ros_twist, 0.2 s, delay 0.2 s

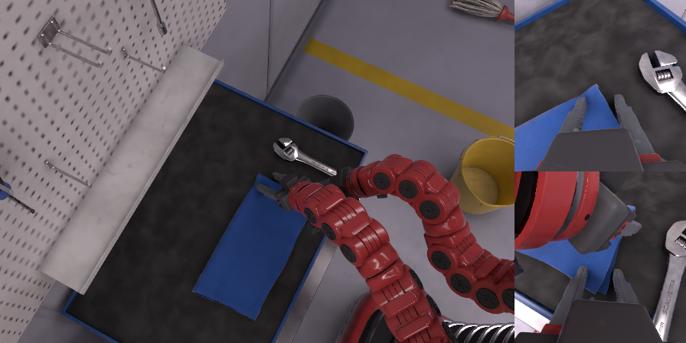R 552 -159 17, 57 32 -75, 37 -92 -12, 36. L 658 -152 18, 63 -18 -75, -41 -90 -12, 40. Camera 494 224 1313, 15 -28 -95, -89 -46 0

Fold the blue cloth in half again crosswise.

right_twist: {linear: {x: -0.004, y: 0.016, z: -0.001}, angular: {x: 0.00, y: 0.00, z: 0.00}}
right_gripper: {position: 0.000}
left_twist: {linear: {x: 0.004, y: 0.017, z: 0.000}, angular: {x: 0.00, y: 0.00, z: 0.00}}
left_gripper: {position: 0.000}
